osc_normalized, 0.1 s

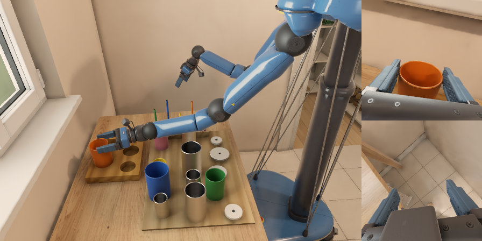R 659 -215 884, 49 0 -87, -12 -99 -6, 94. L 777 458 890, 82 57 -8, 57 -82 0, 81. Base. Camera 95 1162 1587, 33 -77 -55, -93 -36 -5

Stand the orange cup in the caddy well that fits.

[0.000, 0.000, 0.000, 0.000, 0.000, 0.000, -1.00, 0.006, -0.002, -0.016, 0.000, 0.000, 0.000, -0.51, 0.000, 0.000, 0.000]
